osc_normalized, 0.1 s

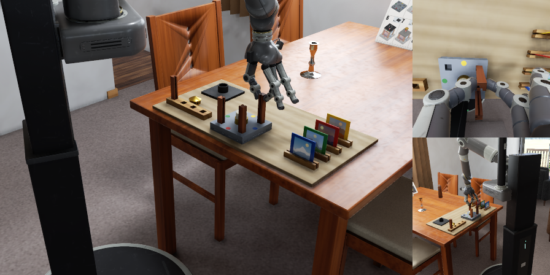R 558 70 140, 3 -7 -100, 40 -91 7, 12, tips 0 -18 175, 30 103 173, 0 17 178, -30 95 176. Base. Camera -96 -1181 765, 30 82 -49, 94 -35 -1

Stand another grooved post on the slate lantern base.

[0.002, 0.001, -0.022, 0.000, 0.000, 0.000, 0.99, 0.000, 0.000, 0.000, 0.000, 0.000, 0.000, 0.000, 0.000, 0.000, 0.000, 0.000, 0.000, 0.000, 0.000, 0.000]
